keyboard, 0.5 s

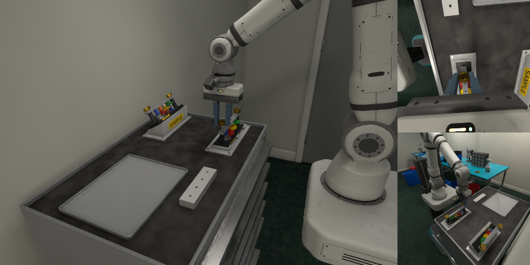R 66 356 773, 0 100 0, -91 0 42, 26. Base. Camera 457, -1 46 89, 100 2 0

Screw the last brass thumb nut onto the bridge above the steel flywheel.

> a1 f9 w1 x26
